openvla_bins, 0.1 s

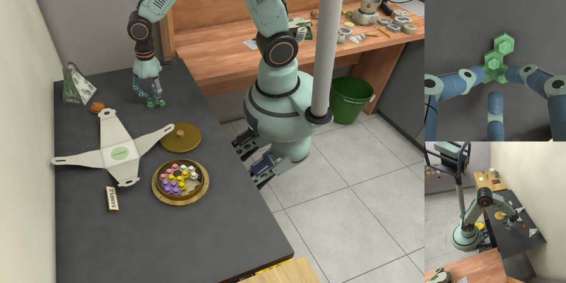R -218 -171 1084, -1 70 71, -28 68 -67, 25, tips 0 -21 147, 18 10 147, -18 10 146. Base. Camera 706, 0 -70 -71

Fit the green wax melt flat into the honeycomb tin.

128 128 129 128 130 128 45 128 128 128 128 128 128 128 128 128 128 128 128
